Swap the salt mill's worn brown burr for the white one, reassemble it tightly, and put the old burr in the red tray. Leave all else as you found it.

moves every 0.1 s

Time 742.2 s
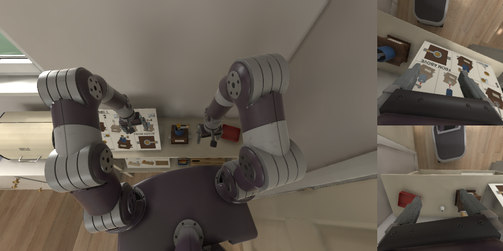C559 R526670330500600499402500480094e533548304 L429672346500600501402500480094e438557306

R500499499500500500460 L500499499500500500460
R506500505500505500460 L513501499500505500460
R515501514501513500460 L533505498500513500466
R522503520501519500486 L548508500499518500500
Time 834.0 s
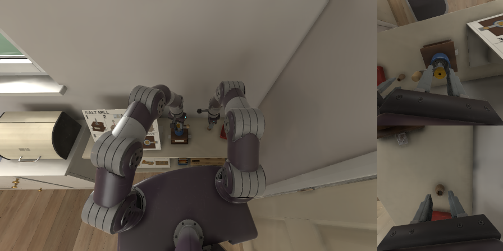C559 R539714381500600500499500600040e539597343 L485691365500600500404500528036e470582319

L500499499500443501500
L499499499501444500500
L499499499501444500500
L499499498500443500500
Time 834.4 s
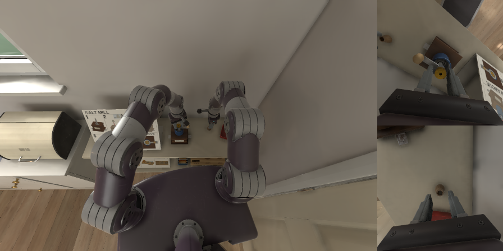C559 R539714381500600500499500600040e539597343 L485691365500600500414500448036e470582319

L499499499500443500500
L499499499500443500500
L500499499500444500500
L500499499500444500500
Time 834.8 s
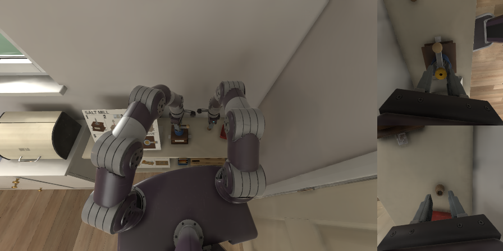C559 R539714381500600500499500600040e539597343 L485691365500600500481500402036e470582319

L499499498500447501500
L499499498500466501500
L499499499501488500500
hold
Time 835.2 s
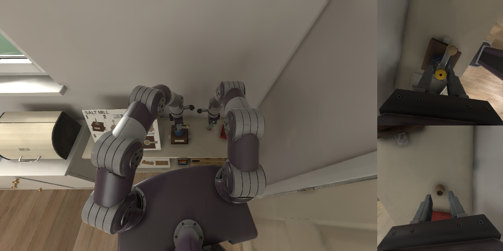C559 R539714381500600500499500600040e539597343 L485691365500600500521500402036e470582319

L499499499500500500464
hold
hold
hold
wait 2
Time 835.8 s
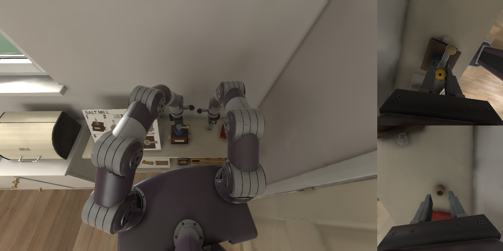C559 R538714381500600500499500600040e539597344 L485691365500600499521499402026e470582319

L499499500501523500500
L499499500501547499500
L499499500500556499500
L499499500500558499500
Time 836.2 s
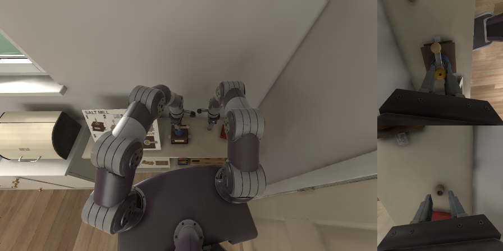C559 R538714381500600500499500600040e539597344 L485691365500600500459500409026e470582319

L499499500500558500500
L499499500500557500500
L499499500500557499500
L499499500500558499500
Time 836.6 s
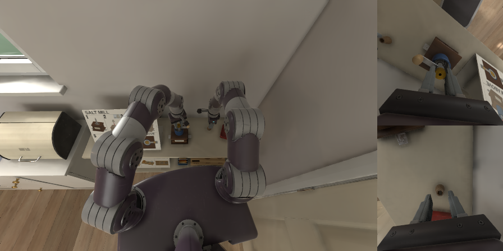C559 R538714381500600500499500600040e539597344 L485691365500600499405500468026e470582319

L499499500500558499500
L499499500501558499500
L499499500501557499500
L499499500501558499500
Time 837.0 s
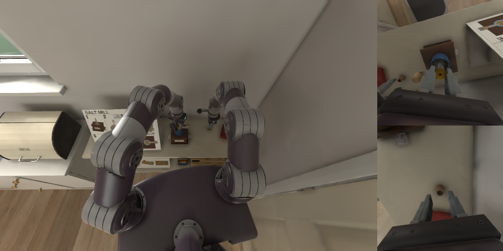C559 R538714381500600500499500600040e539597344 L485691365500600500413500549026e470582319

L499499500500558499500
L499499500500558500500
L499499500500557499500
L499499500500557499500
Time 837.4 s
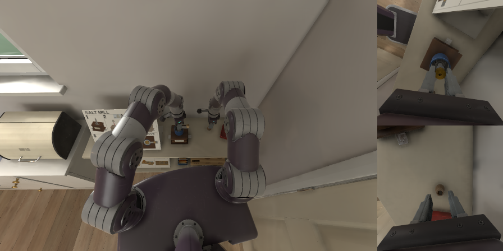C559 R538714381500600500499500600040e539597344 L485691365500600500468500595026e470582319

L499499500500557499500
L499499500500557500500
L499499500500558499500
L499499500500558499500
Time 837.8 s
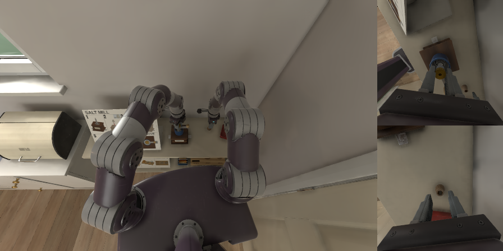C559 R538714381500600500499500600040e539597344 L485691365500600499558500582026e470583319

L499499500501557500500
L500499500501558500500
L500499500500557499500
L500499499500554499500
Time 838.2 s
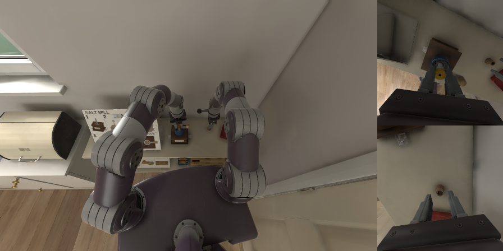C559 R539714381500600500499500600040e539597344 L485691365500600500597500523027e470583319

L500499499500535499500
L499499498500514500500
L499499499
hold
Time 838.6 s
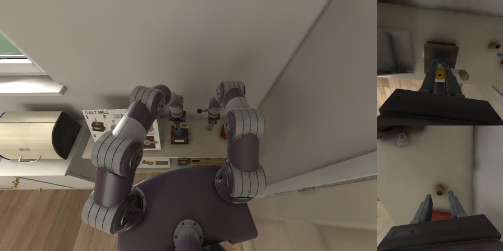C559 R538714381500600500499500600040e539597343 L485691365500600500600500492025e470583319

R499501499 L499499499500501500517
R500510499
R500519499 L499497499
R500519498 L500488499
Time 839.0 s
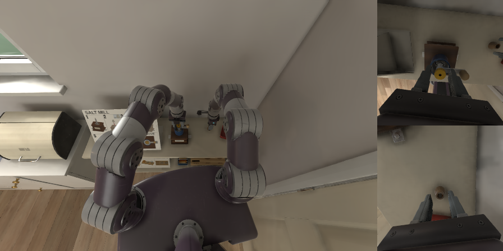C559 R539718381500600500499500600040e539601344 L485691365500600500600500491042e470582319

R499513499501500500460 L499476498
R499507499 L493466493500497500500
L485464488500495500500
L476471482500494500500e485469486
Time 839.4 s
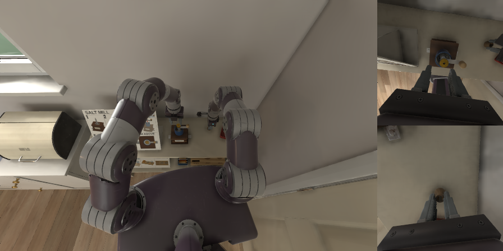C559 R539722381500600500499500600021e539604345 L481677362500600500600500496042e467572315

L469481477500494500500e482472486
L465490474499494500500e481478486
R499501498500500500500 L464495473499494500500e480483487
Re500502499 L469498476499494500500e484487490
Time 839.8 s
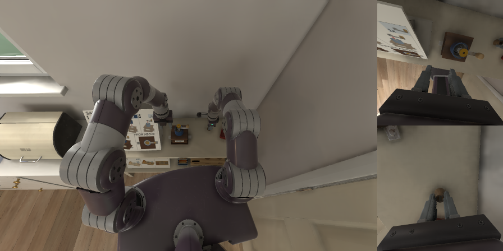C559 R539723381500600500499500600021e539606345 L467675352501600500600499505042e459564309

L476499481500495501500
L486500488499497501500
hold
hold
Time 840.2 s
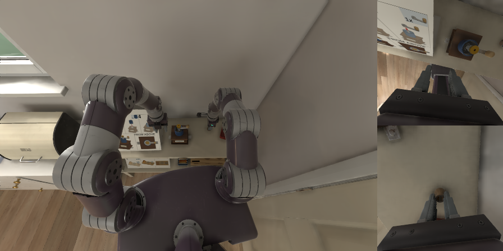C559 R539724381500600500499500600021e539606345 L462675348500600500600500508042e456562307

hold
R499490498
R502479498
R515469495 L499499498
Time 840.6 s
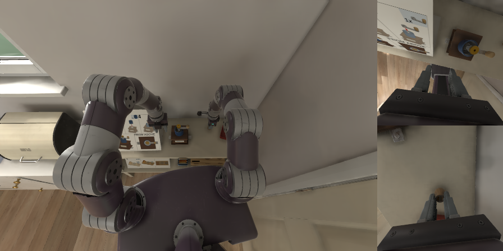C559 R540718380500600501499499600021e540602344 L462675348500600499600500508042e456562306

R531467489
R544475484
R551486481
R554495481
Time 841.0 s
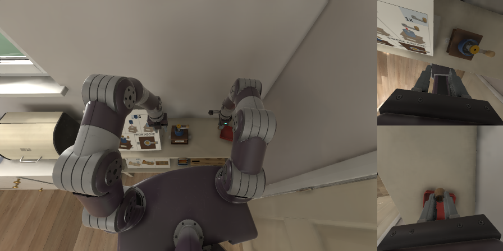C559 R558710374499600501499499600021e551592341 L462675348500600499600500508042e456561307

R553500482
R543506485
R531510489
R516507494
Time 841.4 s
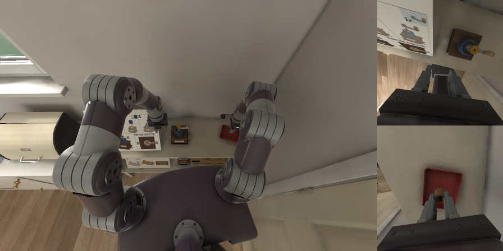C559 R574713369499600500499500600021e563593338 L462675348500600499600500508042e456562306

hold
R500499498
hold
hold
hold
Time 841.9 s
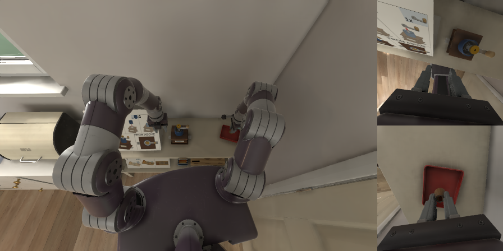C559 R575713369500600500499500600021e564594338 L462675348500600499600500508042e456562306

R500507499
R499515499
R499519499
R499518499
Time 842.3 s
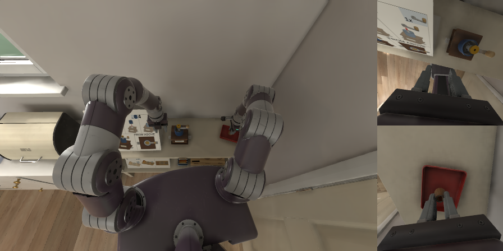C559 R575718369499600500499500600021e564599339 L462675348500600499600500508042e456562306

R499514499
R499509499
R500503499
hold
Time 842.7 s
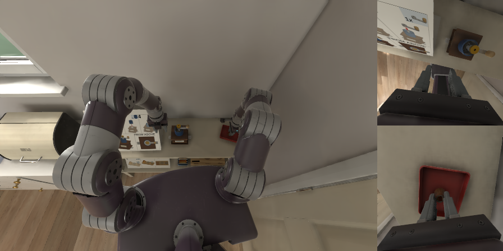C559 R575723369500600500499500600021e565603340 L462675348500600499600500508042e456562307

hold
hold
R499502499500500499519
hold
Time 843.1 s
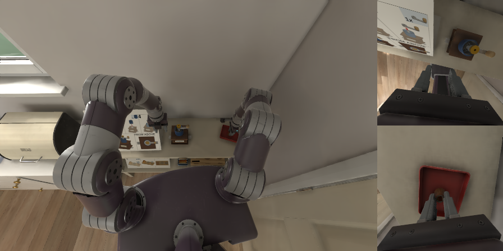C559 R575723369500600500499500600030e565603340 L462675348500600499600500508042e456562307

R499502499500500500500
hold
R500491498
R500479498
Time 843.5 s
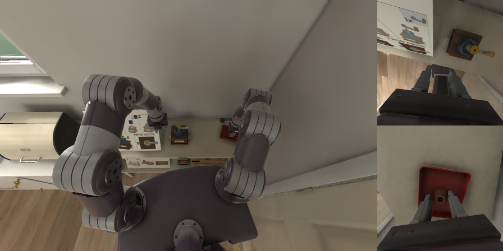C559 R575723369500600500499500600040e564603339 L462675348500600499600500508042e456561306

R499467499
R499457499
R499451499
R499449499e493462484
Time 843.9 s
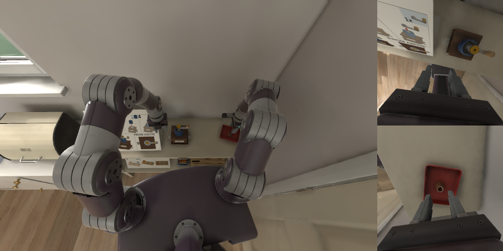C559 R575706369500600500499500600040e563588336 L462675348500600499600500508042e456562306

R499460499
R499480499
hold
R500499500
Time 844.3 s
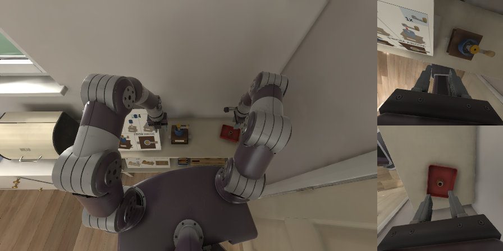C559 R575695369500600500499500600040e562580333 L462674348500600499600500508042e456561306

hold
hold
hold
hold
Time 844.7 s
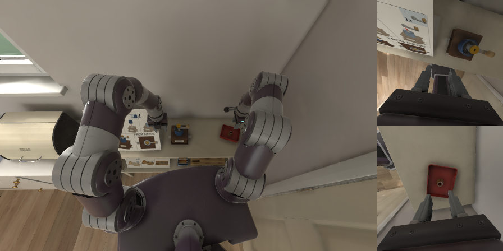C559 R575695369500600500499500600040e562580332 L462674348500600499600500508042e456561306

hold
hold
hold
hold
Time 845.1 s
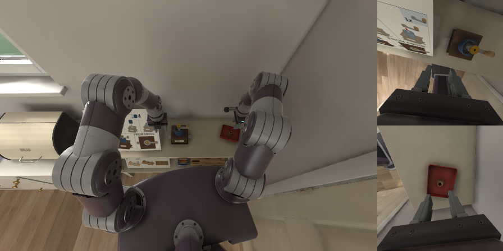C559 R575695369500600500499500600040e562580332 L462674348500600499600500508042e456561306

hold
hold
hold
hold
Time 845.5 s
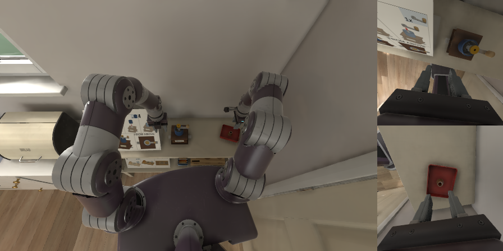C559 R575695369500600500499500600040e562580332 L462674348500600499600500508042e456561306

done
